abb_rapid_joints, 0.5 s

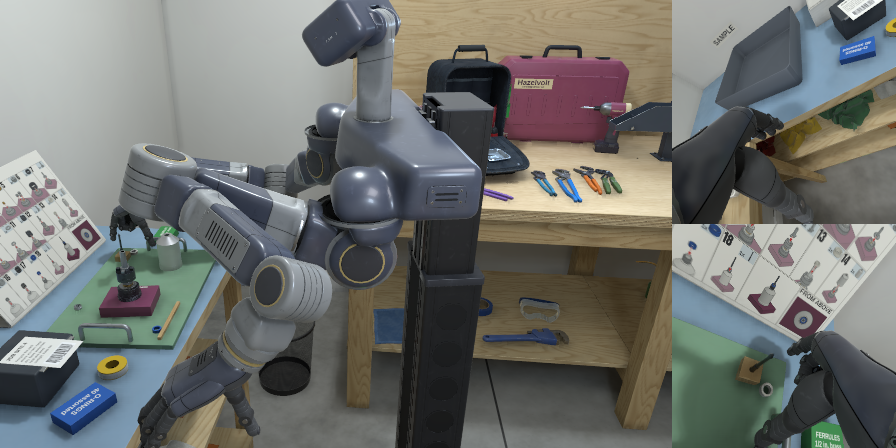R joints 59 63 -69 75 40 -69 30, 604 -412 52, 0 0 -100, 94 -34 0, 72, tips 15 -12 123, 15 105 124, 6 44 74, -10 40 66, -21 39 59. L joints -1 110 84 125 -79 -104 -122, 296 406 183, 0 0 -100, -100 0 0, 96, tips 15 12 123, 21 -106 124, 4 -106 125, -13 -107 122, -28 -104 102. Torso joints 561. Base. Camera 180 924 699, -8 -90 -42, -100 9 1
T_ROB_R: MoveAbsJ [58.6,63.4,-68.8,75.3,40.3,-68.6,30.2], vmax, fine, tool0;
T_ROB_R: g_MoveTo 71.6;
T_ROB_R: Set_thumb [15.0,-12.3,122.9];
T_ROB_R: Set_index [15.5,105.1,123.8];
T_ROB_R: Set_middle [6.5,43.7,74.2];
T_ROB_R: Set_ring [-9.5,39.9,65.9];
T_ROB_R: Set_little [-21.5,39.2,59.4];
T_ROB_L: MoveAbsJ [-0.7,110.0,83.9,125.1,-78.9,-104.2,-122.2], vmax, fine, tool0;
T_ROB_L: g_MoveTo 96.0;
T_ROB_L: Set_thumb [15.1,12.0,123.1];
T_ROB_L: Set_index [21.1,-105.7,124.2];
T_ROB_L: Set_middle [4.0,-106.2,125.3];
T_ROB_L: Set_ring [-12.5,-106.9,121.5];
T_ROB_L: Set_little [-28.1,-104.4,102.2];
Set_torso [560.7];
Set_base [0.0,0.0,0.0];

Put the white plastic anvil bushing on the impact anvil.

T_ROB_R: MoveAbsJ [58.9,64.4,-69.0,75.5,41.6,-68.8,31.4], vmax, fine, tool0;
T_ROB_R: g_MoveTo 41.3;
T_ROB_R: Set_thumb [15.2,8.5,116.5];
T_ROB_R: Set_index [15.5,80.4,111.2];
T_ROB_R: Set_middle [6.4,43.1,73.9];
T_ROB_R: Set_ring [-9.6,39.9,66.0];
T_ROB_R: Set_little [-21.3,39.2,59.5];
T_ROB_L: MoveAbsJ [-0.8,110.0,83.8,125.0,-79.0,-104.2,-122.1], vmax, fine, tool0;
